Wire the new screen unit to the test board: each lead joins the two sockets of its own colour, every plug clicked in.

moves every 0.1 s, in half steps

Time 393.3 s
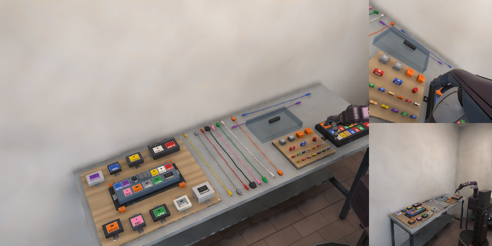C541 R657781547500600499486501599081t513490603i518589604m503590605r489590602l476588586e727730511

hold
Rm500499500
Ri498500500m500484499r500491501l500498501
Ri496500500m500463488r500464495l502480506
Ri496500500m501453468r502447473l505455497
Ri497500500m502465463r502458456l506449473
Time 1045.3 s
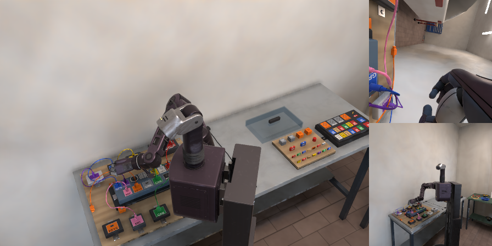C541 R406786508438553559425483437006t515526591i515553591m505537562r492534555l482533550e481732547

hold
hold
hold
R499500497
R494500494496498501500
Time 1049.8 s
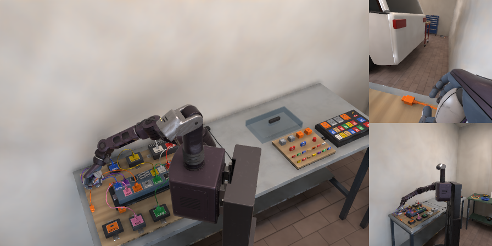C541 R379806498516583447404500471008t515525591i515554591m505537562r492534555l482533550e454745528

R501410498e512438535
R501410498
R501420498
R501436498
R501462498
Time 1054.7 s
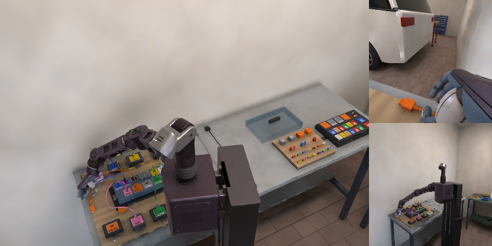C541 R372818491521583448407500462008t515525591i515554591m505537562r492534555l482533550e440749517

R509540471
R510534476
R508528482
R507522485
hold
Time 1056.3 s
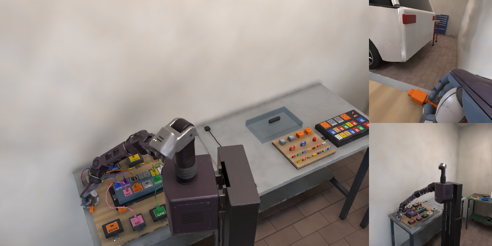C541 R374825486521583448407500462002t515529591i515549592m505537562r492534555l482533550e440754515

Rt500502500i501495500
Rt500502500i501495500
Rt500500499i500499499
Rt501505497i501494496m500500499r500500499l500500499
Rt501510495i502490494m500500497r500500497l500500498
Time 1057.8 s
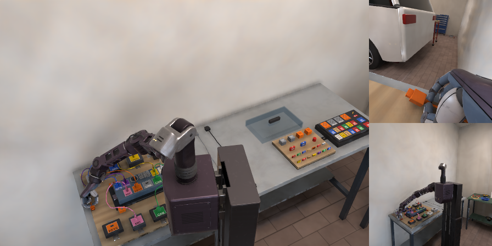C541 R374825486521583448407500462000t515530590i517544592m506537554r492534549l482534544e441754515

R503440499m500501499r499501499l500501499
R503420499
R501410498t501507497i500494497
R501408498t501509496i500492496r500501499
R501408498t501510495i501491495
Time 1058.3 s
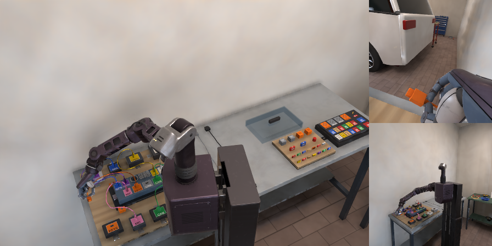C541 R374806486521583448407500462000t514531591i517544592m506538553r491535547l482535543e445742523

R501410498t502511494i501490493r500501499
R501412496t502513493i500489492r500501500
R501422498
R501440498
R501468498t503512494i502490493
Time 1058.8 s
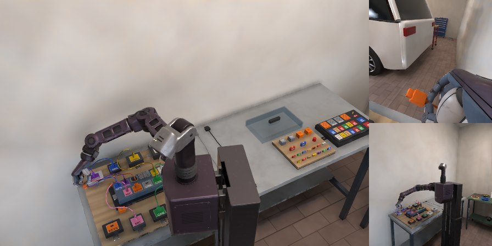C541 R374787486521583448407500462000t513531591i517543592m506538553r492536547l482535543e449733528

R499490497499500502500t502508496i501493496
R501500498t502506497i501494497
hold
hold
B500503497
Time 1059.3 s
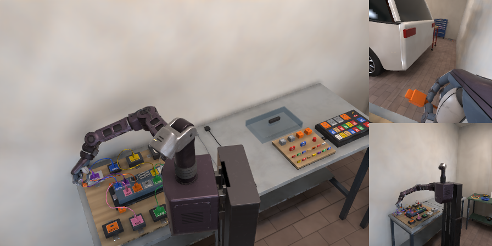C541 R374785486521583448407500463000t514531591i517543592m506538553r492536547l482535543e449733528

B502510491
B503518483
B505527476
B507534469
B509541463
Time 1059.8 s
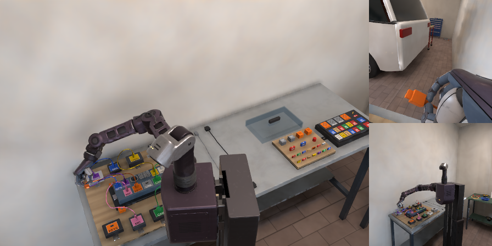C541 R378785483517583447405500469000t514531591i518543592m506538553r492536547l482535543e455733521

B510548456
B511554451
B512559446
R499500496 B513562443
B515566440
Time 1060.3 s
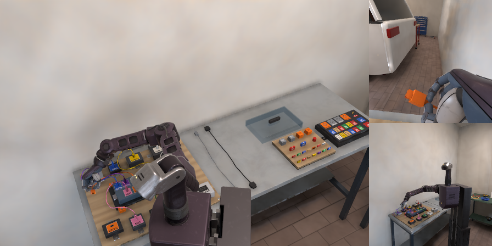C541 R387785476506583444401499488000t514531591i518543592m506538553r492536547l482535543e470733498

B515567439
B515568437
B516569436
B516568437
B515567439
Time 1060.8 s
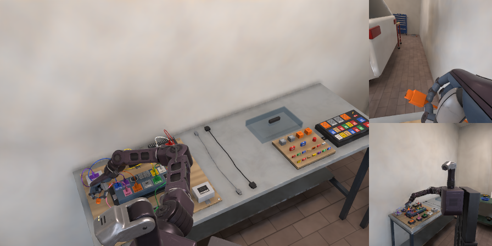C541 R395785464493583445401499511000t514530591i518543592m506538553r492536547l482535543e481733466

B514564441
B513561444
B512556449
B511551453
B509544459
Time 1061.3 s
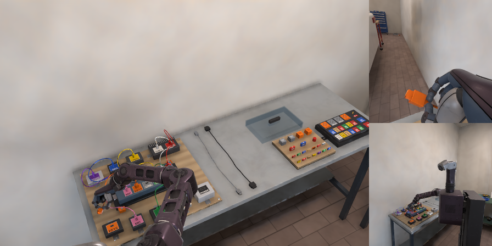C541 R400785452482583447405500531000t514530591i518543592m506538553r492536547l482535543e485733437

B507537466
B505530473
B504522480
B503514487
B501507494
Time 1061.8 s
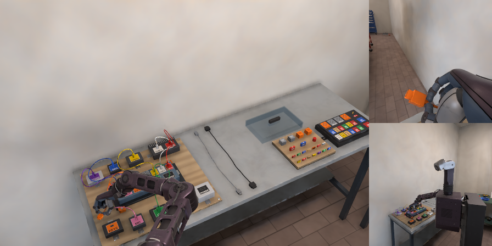C541 R401785446478583449408500540000t514530591i518543592m506538553r492536547l482535543e485733424

hold
hold
hold
hold
hold
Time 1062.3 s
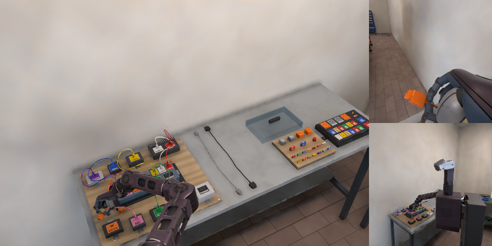C541 R402785446477583449408500540000t514530591i518543592m506538553r492536547l482535543e485733423

hold
R501500503511498499500
R501500503521494500500
R501498504532492500500
R501498504538490500500
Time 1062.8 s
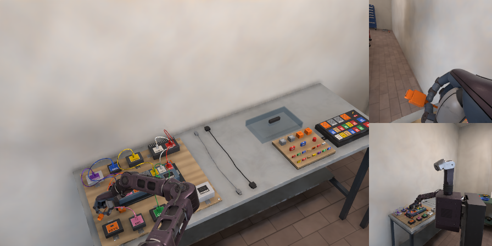C541 R402785447479589459407495537000t514530591i518543592m506538553r492536547l482535543e486732423

R501500504540490498500
R501500504540490498500
R501500504540490500500
R501500504540490500500
R503500505542490501500
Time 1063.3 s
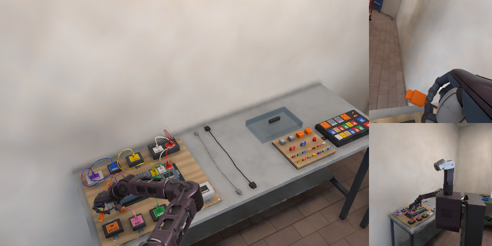C541 R402785449482598489404485525000t514530591i518543592m506538553r492536547l482535543e489729422

R501500504542490499500
R501502504540490498500
R501502504540490498500
R503502505540488500500
R503502505542488501500
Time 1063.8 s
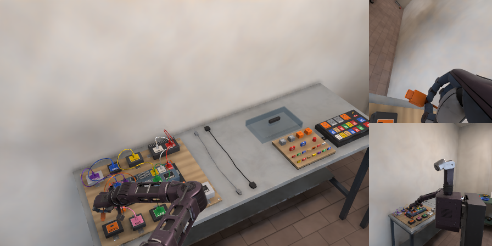C541 R402785451482596522403480511000t514531591i518543592m506538553r492536547l482535543e492728421

R503504505542490499500
R501504504542490499500
R501504504540490498500
R503504505542490499500
R503506505542490499500
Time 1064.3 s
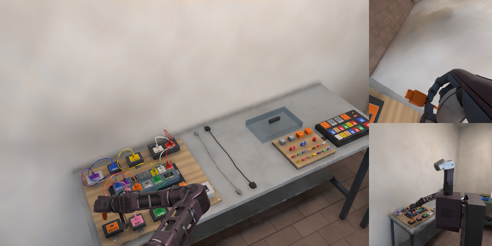C541 R402786453480583552402480495000t514531591i518543592m506538553r492536547l482535543e494730419

R502506507542490499500
R502506507542488499500
R502506507542488499500
R502506507542490499500
R501510509540490500500
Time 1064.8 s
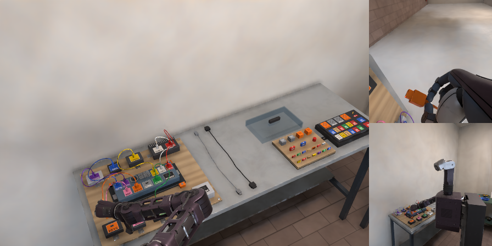C541 R402786456475561575403485480000t514531591i518543592m506538553r492536547l482535543e495735418

R503524509540490500500
R503542509538490500500e492542491
R503558505525494500500
R500564500513498500500
R500546500
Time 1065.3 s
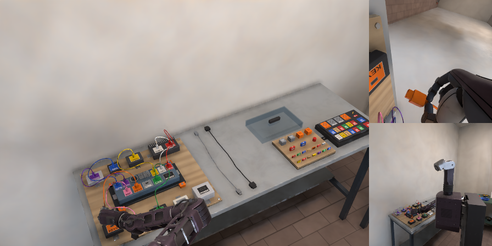C541 R402796457470541586405491471000t514531591i518543592m506538553r492536547l482535543e494745415

R500522500
hold
hold
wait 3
R503500503
hold
